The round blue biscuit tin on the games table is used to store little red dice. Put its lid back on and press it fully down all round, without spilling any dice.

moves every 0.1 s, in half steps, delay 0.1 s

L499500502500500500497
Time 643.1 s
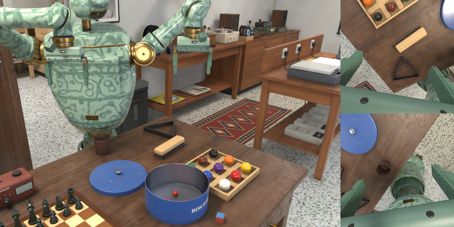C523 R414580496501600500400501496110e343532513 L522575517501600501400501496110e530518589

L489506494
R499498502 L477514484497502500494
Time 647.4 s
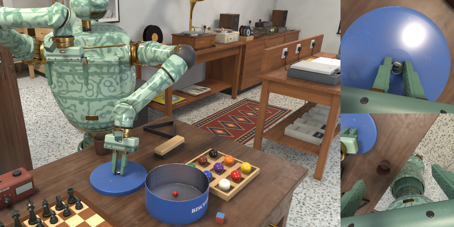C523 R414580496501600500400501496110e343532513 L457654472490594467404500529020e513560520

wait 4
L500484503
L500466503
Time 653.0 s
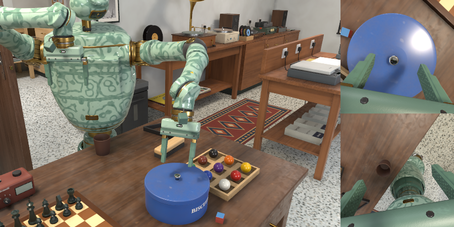C523 R414580496501600500400501496110e343532513 L506623442491594467404501529072e524556529

L489426545
L489440548
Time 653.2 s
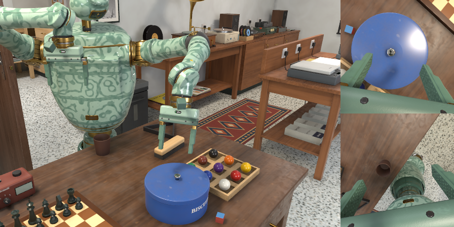C523 R414580496501600500400501496110e343532513 L505614447492594466404502528080e526550533

L490458541
L490472531
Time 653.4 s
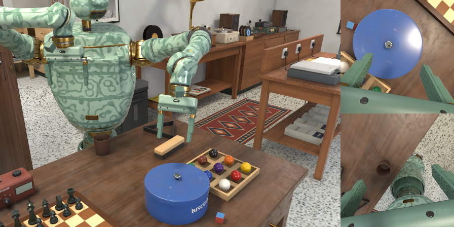C523 R414580496501600500400501496110e343532513 L504608452492594466404502528080e529546538

L496486517
L499496507
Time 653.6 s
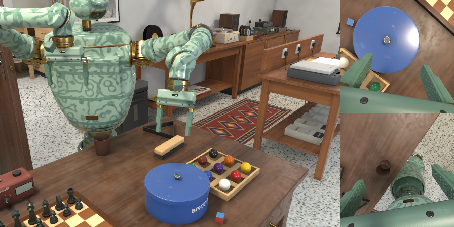C523 R414580496501600500400501496110e343532513 L503606454491594466404501528080e530544541

hold
hold
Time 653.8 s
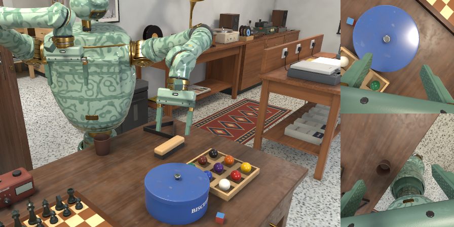C523 R414580496501600500400501496110e343532513 L503606455491594467404501528080e530544541

hold
hold
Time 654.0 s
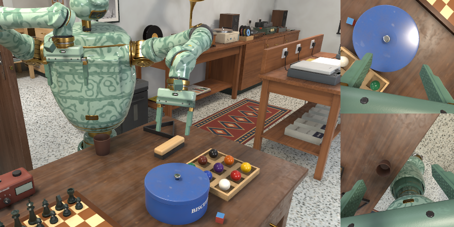C523 R414580496501600500400501496110e343532513 L503606455491594467404501528080e530544541

hold
hold
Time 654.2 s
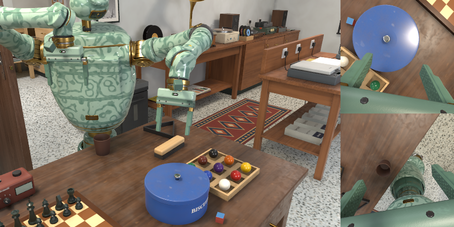C523 R414580496501600500400501496110e343532513 L503606455491594467404501528080e530544541

hold
hold
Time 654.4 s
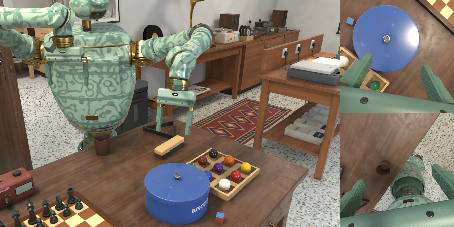C523 R414580496501600500400501496110e343532513 L503606455491594467404501528080e530544541

done
